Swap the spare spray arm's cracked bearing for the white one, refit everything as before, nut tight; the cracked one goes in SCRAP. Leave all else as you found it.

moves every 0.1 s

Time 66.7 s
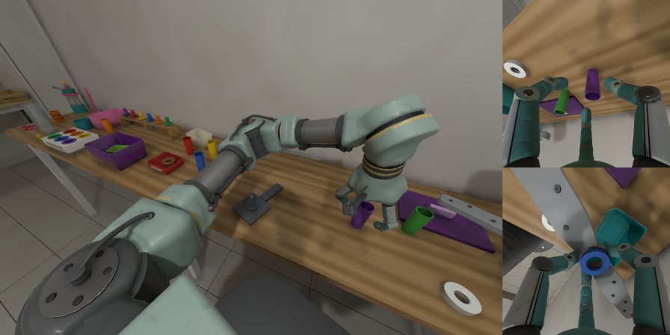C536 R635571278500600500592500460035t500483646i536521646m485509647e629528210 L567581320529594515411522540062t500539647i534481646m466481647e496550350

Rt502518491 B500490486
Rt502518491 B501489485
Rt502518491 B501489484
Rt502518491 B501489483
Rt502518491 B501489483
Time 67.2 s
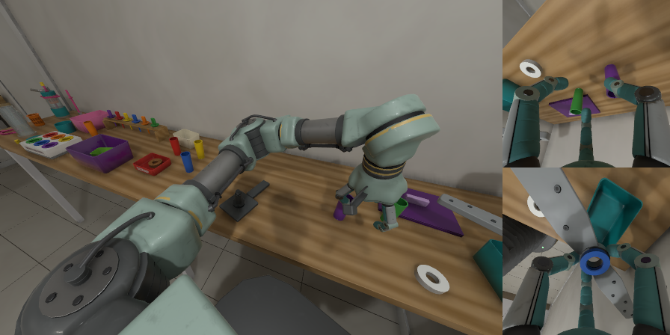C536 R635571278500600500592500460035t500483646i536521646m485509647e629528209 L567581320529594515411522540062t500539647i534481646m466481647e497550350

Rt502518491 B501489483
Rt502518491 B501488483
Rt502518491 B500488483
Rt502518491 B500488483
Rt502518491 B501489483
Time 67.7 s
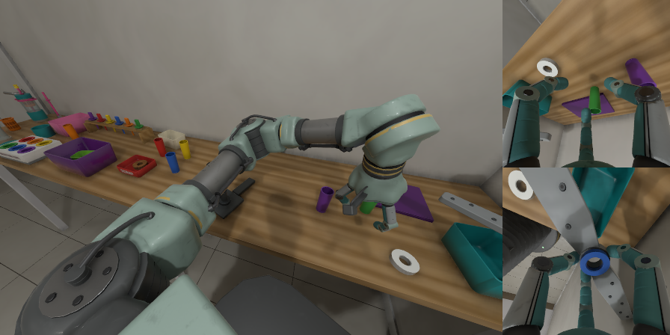C536 R634571278500600500592500460035t500482646i534523646m483508647e629528210 L567581320529594515411522540062t500539647i534481646m466481647e495550350

Rt502518491i468479484m527492484 B501489484
Rt502518491i469477484 B501489484
Rt502518491i471477485m528495485 B500489485
Rt502518491i471476485m527498486 B501490485
Rt502518491i472475485m526501488 B501490486
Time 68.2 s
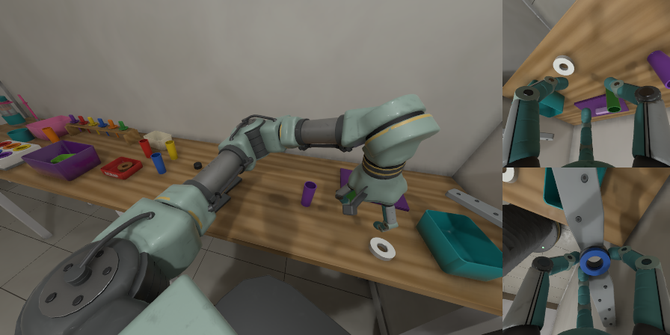C536 R634571278500600500592500460033t500483646i533526645m486503645e629528210 L567581320529594515411521540062t500539647i534481646m466481647e496550350

Rt502518491i473473485m525503488 B501491487
Rt502517491i473472485m525505489 B500492489
Rt502517491i474470485m524507489 B500493490
Rt502517491m523508490 B500494490
Rt502517491i475469485m523510491 B501494491
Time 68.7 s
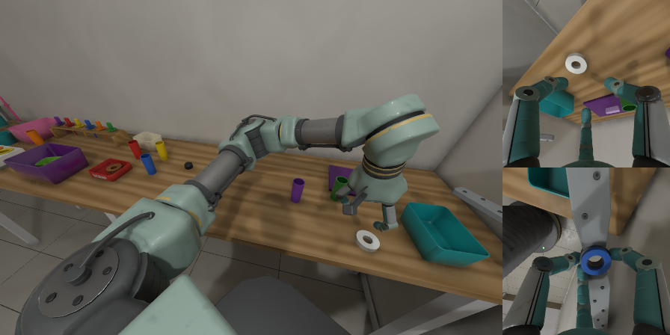C536 R634571278500600500591500459031t500484646i533527645m487500644e629528210 L567581320530594515411522540062t500539647i534481646m466481647e496550350

Rt502517491i475468485m522511491 B501495493
Rt502517491m522512492 B501496495
Rt502517491i475467485 L499499500500501500500 B500498497
Rt502518491 B500499498
Rt502518491i475466486m520513493
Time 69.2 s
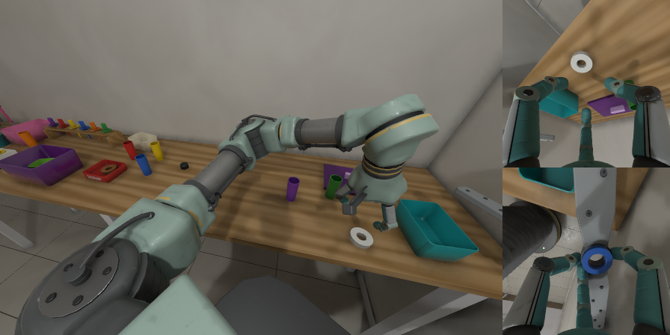C536 R634571278500600500591500459029t500486645i535528645m491499642e629528209 L567581320530594515411521541062t500539647i534481646m466481647e497550350

Rt502516491
Rt502515491i474466485m517514494
Rt502515491i473465485
Rt502515492
Rt502515492 L499499499
Rt502515492i473465485m516514495
Rt502515492
Rt502515491
Rt502515491i474465485
Rt502515491
Rt502515491
Rt502515491
Rt502515491
R499498500500500500500t502515491
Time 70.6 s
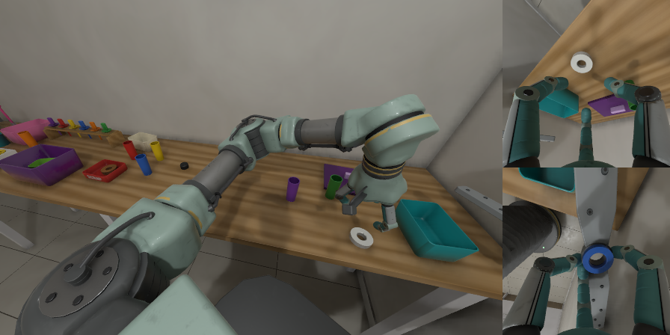C536 R635571278500600500591500459028t500487644i537527646m492499642e629528209 L567581320530594515411522541062t500539647i534481646m466481647e497550350

Rt502515491m515514495
Rt502515491
Rt502515491
Rt502515491i473465485
Rt502515491
Rt502515491
Rt502516491
Rt502516491
Rt502516491
R499498500500500500500t502516491
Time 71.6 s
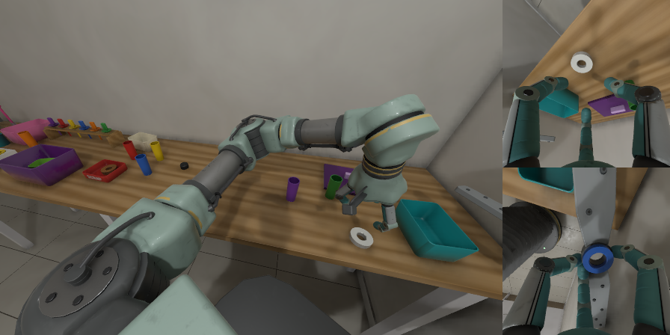C536 R634571278500600499591500457028t500487644i537527646m492499642e629528209 L567581320530594515411522541062t500539647i534481646m466481647e497550350

Rt502516491
Rt502516491
Rt502516491
Rt502516491
R498498500500499500500t502516491
R496498504500502500500t502516491
R495498507500505500500t502516491
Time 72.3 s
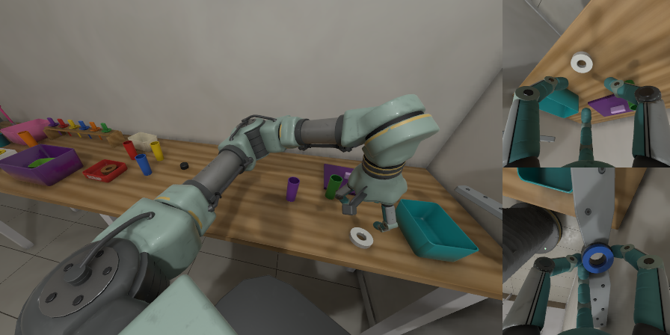C536 R634571278500600499590500456028t500487644i538526646m492499642e629527210 L567581320530594515411522541062t500539647i534481646m466481647e497550350

R493499511500509500500t502516491
R492499514500511499500t502515491
R491498515500512499500t502515491
R491498515501512499500t502515492
R491498515501512500500t502514492m513510496
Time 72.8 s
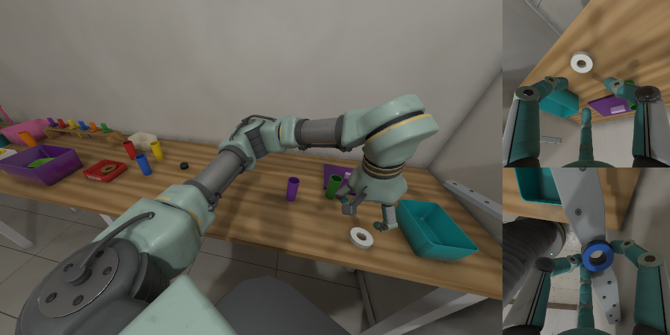C536 R632571283500600499582499443028t500489643i544521646m494503642e628528215 L567581320530594515411521541062t500539647i534481646m466481647e497550350

R492498515501512500500t500515491i460482487m517491486
R492498515500512500500
R492498515500512500500
R492498514500512500500
R492498511500510500500i465476486
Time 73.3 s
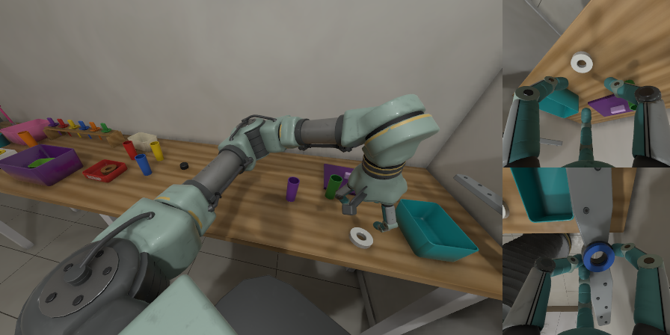C536 R629571288500600499572500431027t500489643i540526647m494500641e627528220 L567581320530594515411521541062t500539647i534481646m466481647e497550350

R494498507
Ri467474486m518495487
hold
R498498500
hold
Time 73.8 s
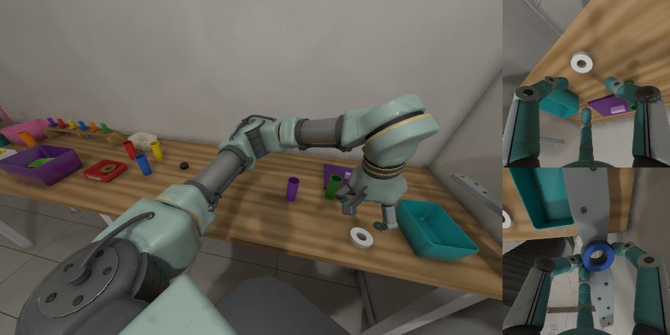C536 R628571290499600499568500427027t500489643i541524647m494500641e627528222 L567581320530594515411521541062t500539647i534481646m466481647e497550350

hold
Ri466474487m518496488
R498498500500501499500
hold
hold
hold
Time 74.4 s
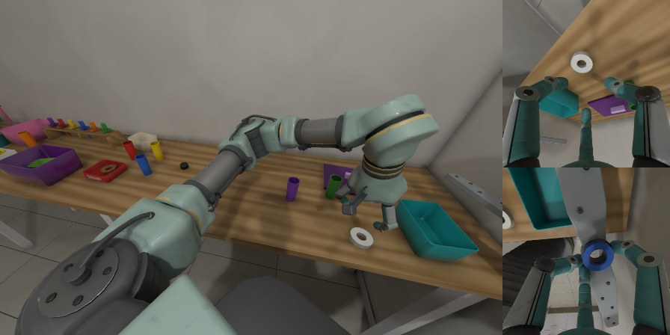C536 R628571290500600499568499427027t500489643i543522647m495500641e627528222 L567581320530594515411522541062t500539647i534481646m466481647e497550350

hold
R498498501501500499500i463477486 L502502499498500504500t500504500i503498500m497498500
R498498502501500498500 L506506499496500508500
R498499504501500496500 L512512498493500515500m497498500
R498499504501500496500 L516517498491500519500
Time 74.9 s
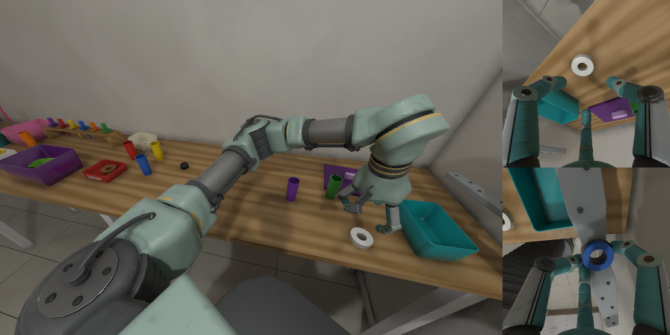C536 R628571291502600500568499426027t500489643i543522647m495500641e627528222 L569582320524596512410517540068t500543647i536479646m464479647e499549348

R497499505502500495500 L517522498490500521500
R497499504502500495500 L516527498490500520500
R497499505502500495500 L510533498493500514500
R497499504501500495500 L505539498496500508500
R497499505501500496500 L501543499
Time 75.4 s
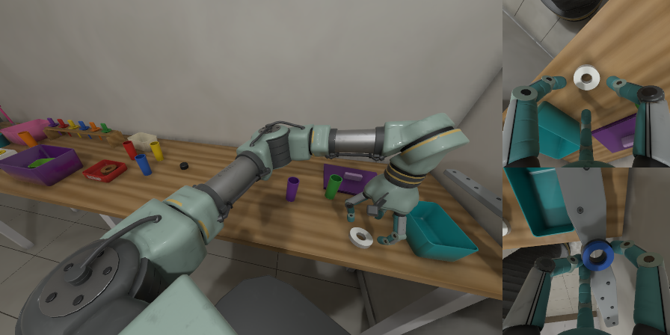C536 R628571293508600502568496426027t500489643i543522647m495500641e626528223 L574595319500600500408500539069t500543647i537479646m463479647e509551343

R496499504501500496500 L499543500
R497498503 L498538500
L498529500
L499518500
hold
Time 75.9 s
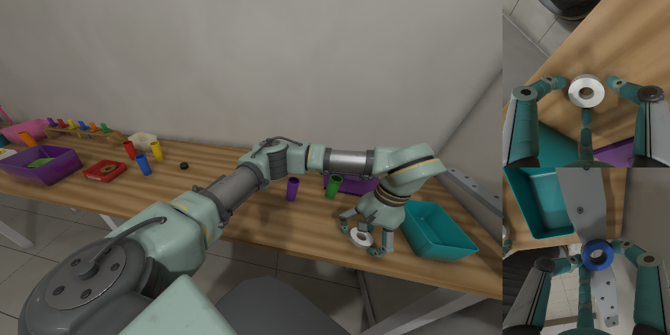C536 R627571294511599503567495426027t500489643i543522647m495500641e626528224 L574607319500600500408500539069t500543647i537479646m463479647e509561343

hold
hold
L498501499t500496500i497502500m504502500
L497501499t500495500i496502500
Rm517497489 Lt500495500
Lt500495500i496502500m504503500
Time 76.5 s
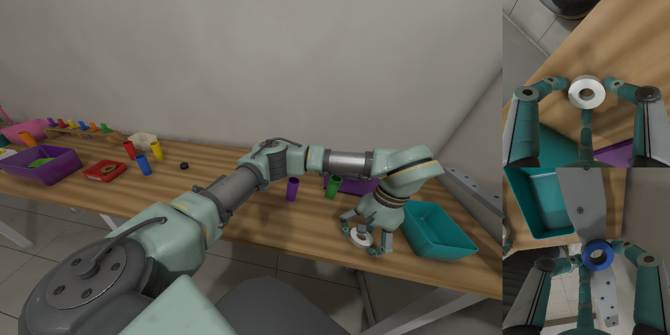C536 R627571294511599503567495426027t500489643i543522647m495500641e626528224 L574608319501600500408501539064t500539647i534480646m464479647e508561343

Lt500495500i496502500m504503500
Lt500495500i496502500m504503500
Lt500495500i496502500m504503500
Lt500495500i496502500m505503500
Lt500495500i497503500
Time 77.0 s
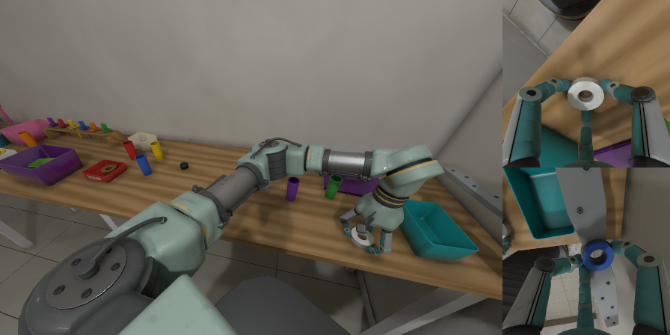C536 R628571294511599503567495426027t500489643i543522647m495500641e626528224 L574608319501600500408500539055t500533647i530482646m467481647e508561343

Lt500495500i497503500m505503500
Lt500496499i497503499m504503499
L498500499t500490496i488507496m512507496
L498491499500501499500t500484494i481511492m520512492
L496479499501502498500t500483493i479512491m521512491
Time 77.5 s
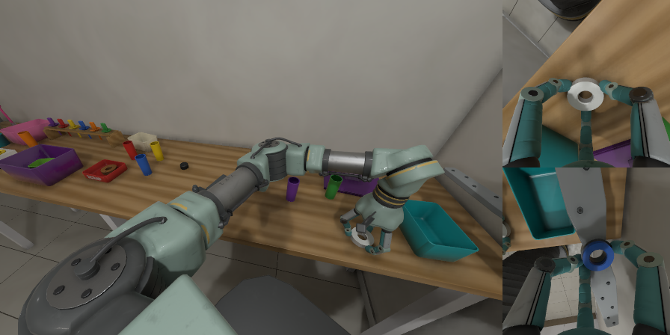C536 R627571294511599503567495426027t500489643i543522647m495500641e626528224 L573607319500600500408500539049t500530646i528483646m470482646e508561343

L488462500503504494500t500484494
L477450499505506491500m520512492
L464445499507507489500
L453447500508508488500
L446452500508508489500
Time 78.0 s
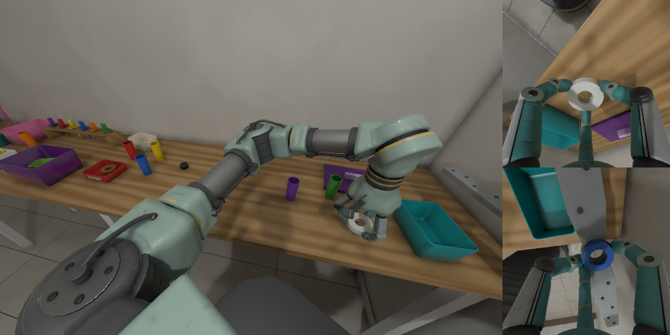C536 R627571294511599503567495426027t500489643i543522647m495500641e626528224 L564590319513599507412508547049t500530646i528484646m470482646e500552348

L444457500508508489500
L450464500507507491500
L460471500506507492500
L474481500
hold
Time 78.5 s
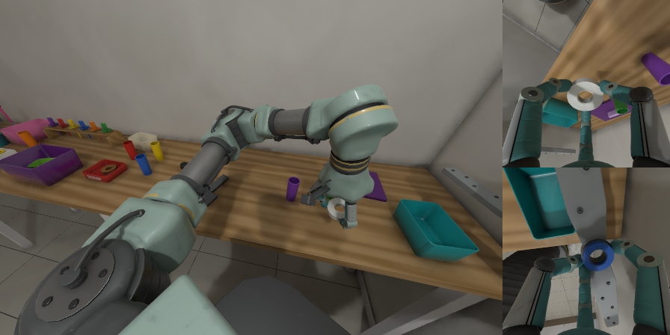C536 R628571294511599503567495426027t500489643i543522647m495500641e626528224 L549578319524596514418513555049t500530646i528484646m471482646e485545354

hold
hold
hold
hold
B500501501
B500506508
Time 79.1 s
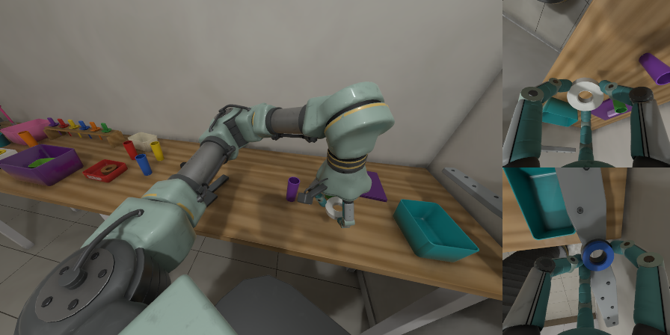C536 R627571294511599503567495426027t500489643i543522647m495500641e626528224 L548578319524596514418513556049t500530646i528484646m470482646e484544354

B499517522
Li479511491 B497529539
L494499503500500499500 B495541554
B493550566
R495497501 B493557574
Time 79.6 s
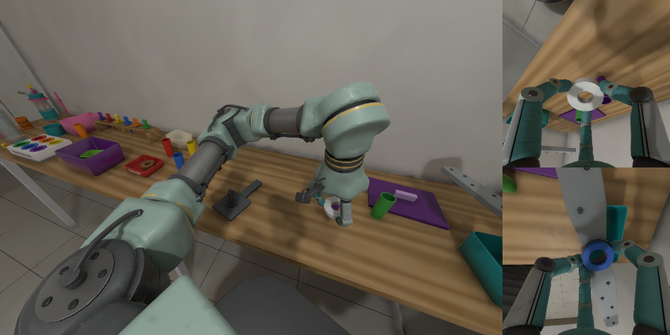C536 R626571295511599503568495426027t500489643i543522647m494500641e627528219 L547578320525596514418513556049t500530646i528483646m470483646e488545353

B492559578
B492558577
B492554572
Rt500515491i463477486m517498490 B494547564
B495538552
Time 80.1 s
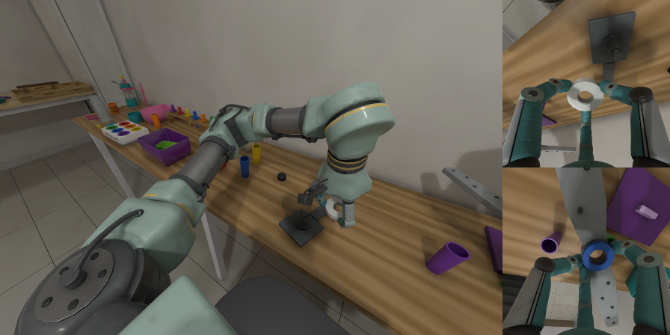C536 R628571294511599502567494426027t500489643i543522647m494500641e629528219 L548578319525596514418513556049t500530646i528483646m470483646e489544352

B497528537
R503500496501500500500 B499515520
hold
hold
hold
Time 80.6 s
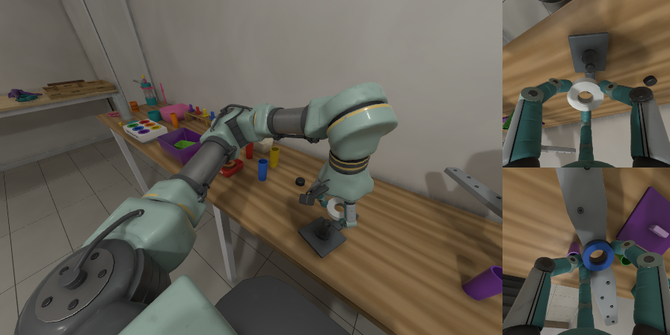C536 R628572294511599503567495426027t500489643i543523647m495500641e626528223 L548578319524596514418513556049t500530646i528483646m470483646e484544354

hold
R495496502
hold
hold
hold
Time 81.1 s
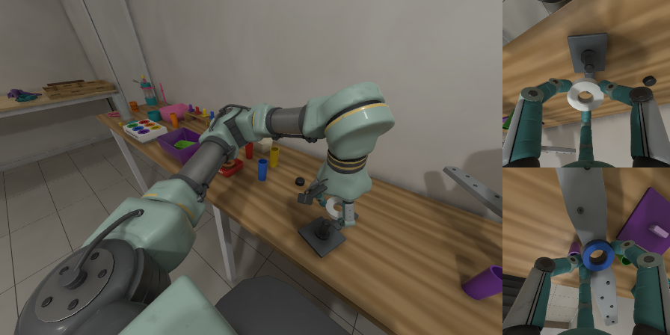C536 R628571294511599503568495426027t500489643i543523647m495500641e627528223 L548578319525596514418513556049t500530646i528483646m470483646e484544354

L500499499
L499502500498500503500
L497506502496500506500
L496512505494500511500
L496516506492500515500
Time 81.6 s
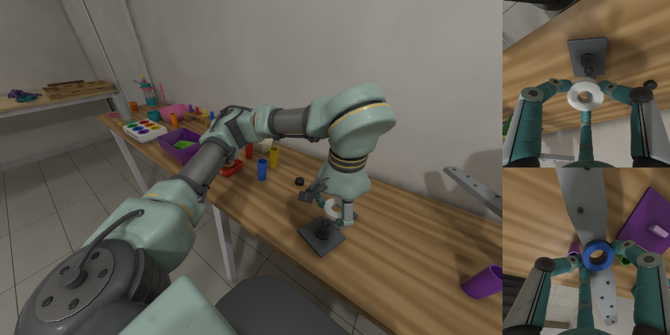C536 R628571294511599503568495426027t500489643i543523647m495500641e626528224 L547580320518598510417510555049t500530646i528483646m470483646e484545354

L496519507491500517500
L497520505491500516500
L498519503493500512500
L498517502496500508500
L498511500
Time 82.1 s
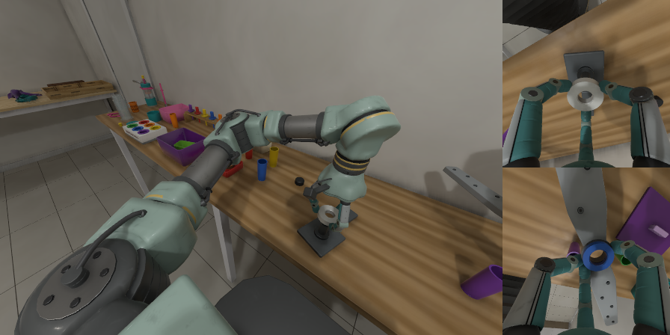C536 R627571294511599503568495426027t500489643i543523647m495500641e626528223 L546588321501600501416500555049t500530646i528483646m470483646e486547353

L498506500499500502500
hold
hold
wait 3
L499499499
L498501498
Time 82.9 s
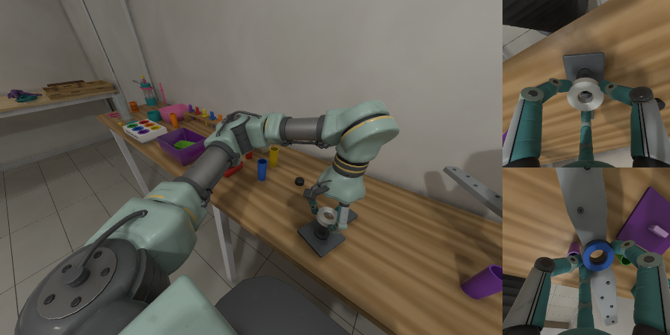C536 R628571294511599503568495426027t500489643i543523647m495500641e626528224 L546589321500600500416500555049t500530646i528483646m470483646e487548353

L498503497
L498505497
L499506498
L499507499
L499507499
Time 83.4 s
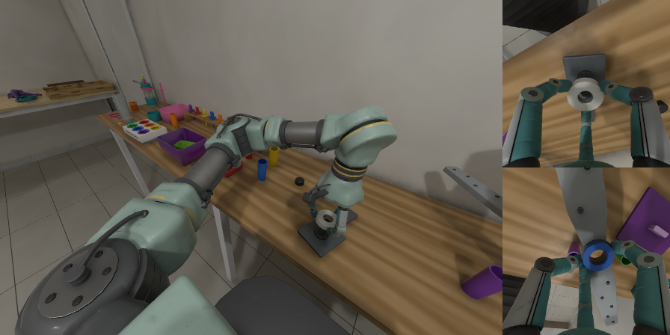C536 R628571294511599503568495426027t500489643i543523647m495500641e626528224 L546591321500600500416500555049t500530646i528483646m470483646e487550353

L499507500
L499507500i479510491
L499507500
L499507499
L499506499
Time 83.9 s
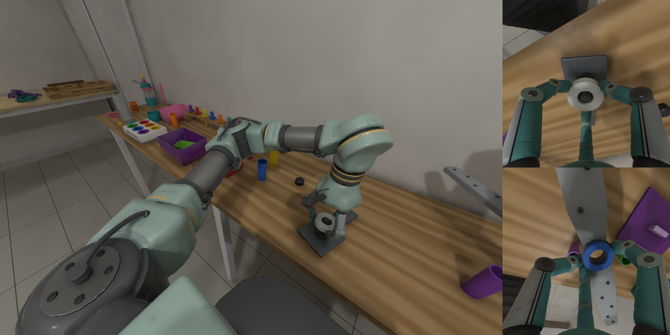C536 R628571294511599503568495426027t500489643i543523647m495500641e626528224 L546594321500600500416500555048t500530646i527483646m470483646e487552354

L499506499
L499506500
L499507500
L499507500
Rm517499490 L499507499
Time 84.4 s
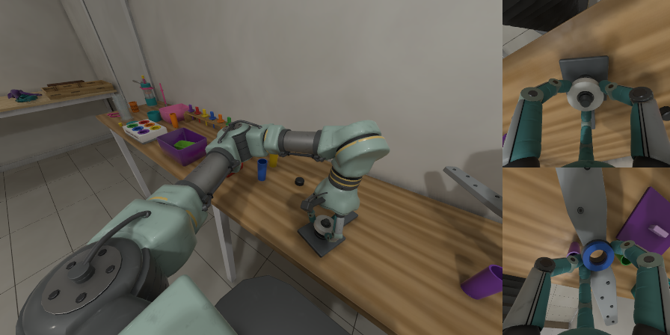C536 R628571294511599503568495426027t500489643i543523647m495500641e626528224 L546597321500600500416500555048t500530646i527483646m470483646e486554354

L498507499
L498507499
L499507499
L499506500
L499506500
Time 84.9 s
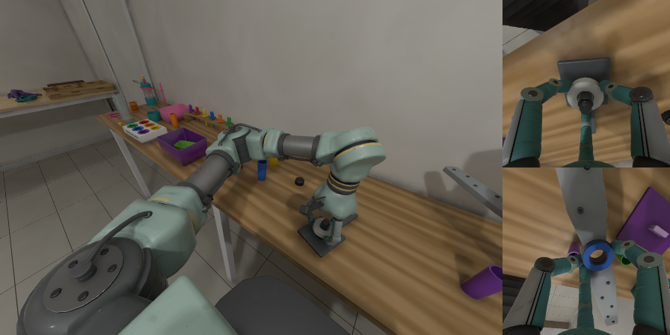C536 R628571294511599503568495426027t500489643i543523647m495500641e626528224 L546600321500600500416500555048t500530646i527483646m470483646e486557354

L499506500
L499506499
L499505499
L499504499
L499503499
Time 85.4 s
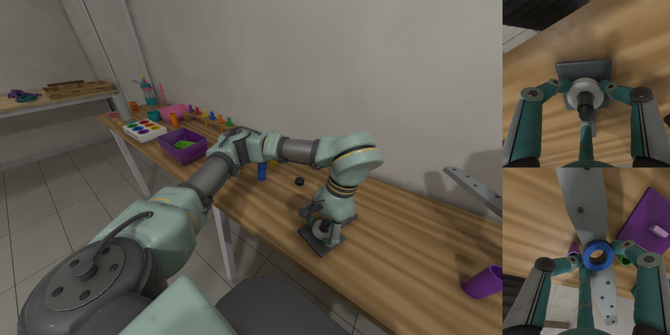C536 R628571294511599503568495426027t500489643i543523647m495500641e626528224 L546603321500600500416500555048t500530646i527483646m470483646e486558354

L499502499
L499503499
L499499500
hold
hold
Li480511492m521511493
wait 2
Lt500486495i481511492m520511493
Lt500493498i491505497m510505497
L498499499500501500500t500501500i500500501m500500501
Lt500502500i501499500m499499500
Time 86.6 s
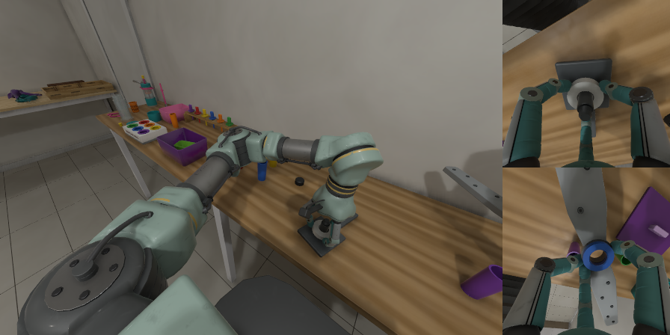C536 R628571294511599503568495426027t500489643i543523647m495500641e626528224 L546602321500600500416500555050t500531646i528483646m469482646e486558354

Lt500503500i502499500m498499500
Lt500503500i503498500m497498500
L499497499t500507500i505497500m495497500
L499486499i504498500m497498500
R498498499 L499473499500499500500m499500500
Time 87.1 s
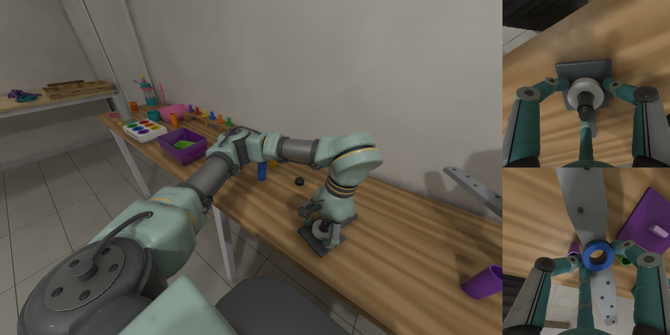C536 R628571294511599503568495426027t500489643i543523647m495500641e626528223 L546602321500600500417500556062t500538646i533480646m465479647e486558354

R494498497500497500500 L499460500501499499500
R489498496500493500500 L499454501502500497500
R480498494500487500500 L498452507505504493500
R472498492500482500500 L497456517509507490500
R463498492499478500500 L495466535512510489500
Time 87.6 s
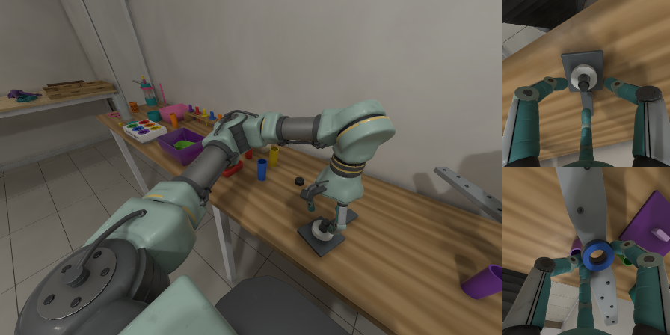C536 R624571293511599504573495432027t500489643i543523647m495500641e627528222 L546588322504600503417501556063t500539646i534480646m465480647e484547354

R455499493499476500500 L494477553513512490500i501500500
R448499495499475500500 L494491567511513493500
R441500498500474500500 L494503575509512496500
R435501502500475500500 L494512577506511499500
R430502506500476500500 L494519576505510502500
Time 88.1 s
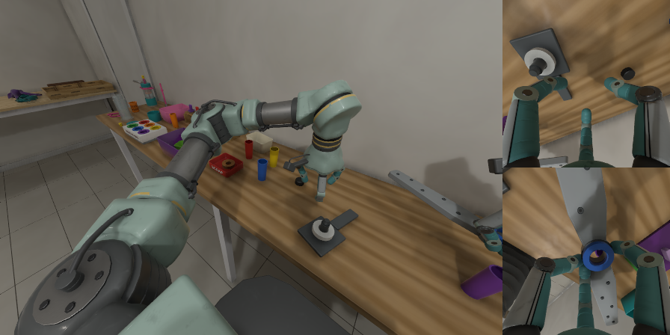C536 R605572291509599507592494461027t500489643i543523647m495500641e626527224 L545583346515598515428500569064t500539646i534480646m465480647e471543357

R427503510499478500500 L494524575503510504500
R426505514500481500500e482504547 L495527572502510505500
R427507518500484500500e477505553 L495527562500510505500
R428509522500487500500e474509556 L496523549499508504500
R430511525500489500500 L497515530499506503500
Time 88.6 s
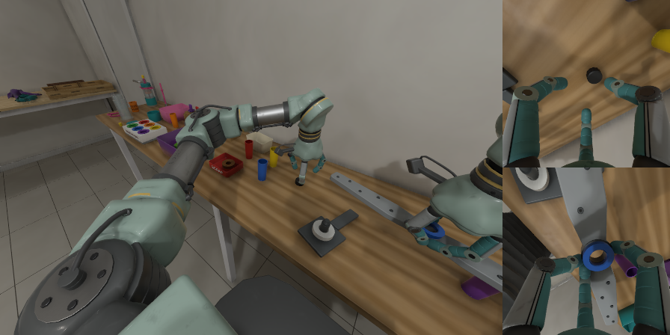C536 R578574296508599508599493484027t500489643i543523647m495500641e619528240 L543593372512598515437496578064t500539646i534480646m465480647e466547357

R431513528500492500500 L498508515
R434517531500494500500 L499502505
R438521533501496500500
R446524533
R455526531501498501500
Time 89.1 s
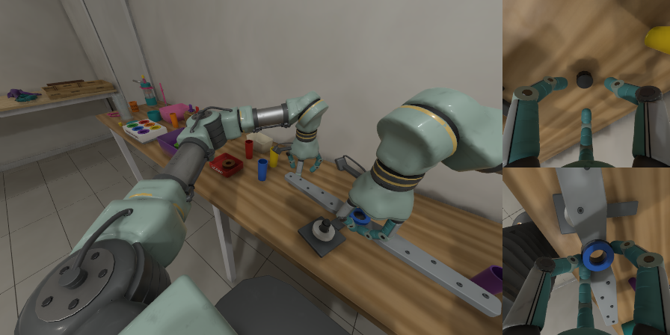C536 R554581308508599508599493492027t500489643i543523647m495500641e605531261 L542595376511598514440495580064t500539646i535480646m465480647e467548357

R469524524
R480521517i464476485m517500489 L501498498
R490514508
hold
hold
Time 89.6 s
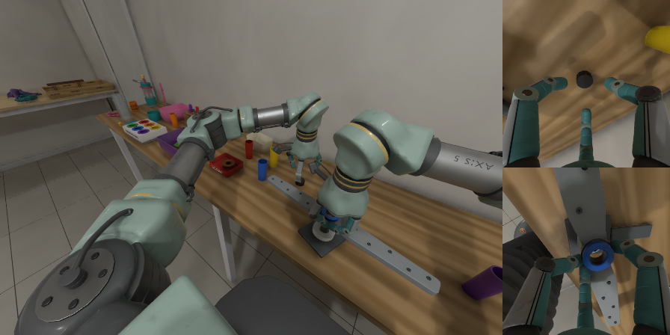C536 R545589315507599509600494493027t500489643i543522647m495501641e598536269 L542595375511598514440495580064t500539646i535480646m465480647e467547357

Ri461481486m516493487
hold
hold
Ri464477486
Ri466474486m518495487
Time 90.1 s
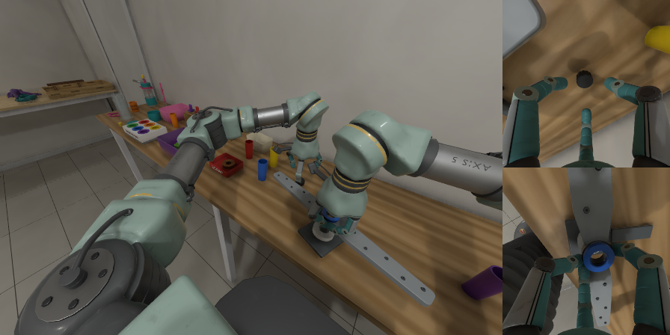C536 R545589315507599509600494493027t500489643i540526647m494499641e598536269 L542595376511598514440495580064t500539646i535480646m465480647e467547357

hold
hold
hold
hold
R501498498i466474486m518496488 L501498498
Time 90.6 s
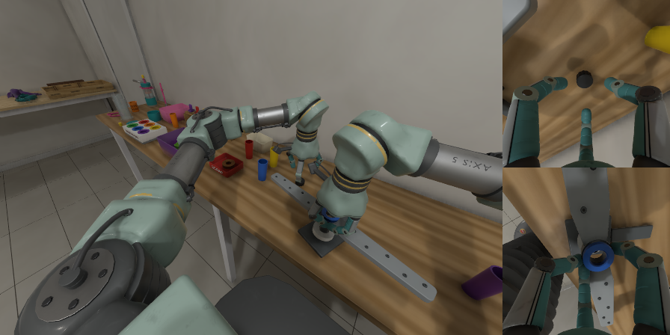C536 R545589315507599509600494493027t500489643i541524647m494499641e598536269 L542595376511598514440495580064t500539646i535480646m465480647e467547357

R502498497
L502498497
hold
hold
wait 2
R501501499 L501502500498500502500t500496500i497502500m505502500
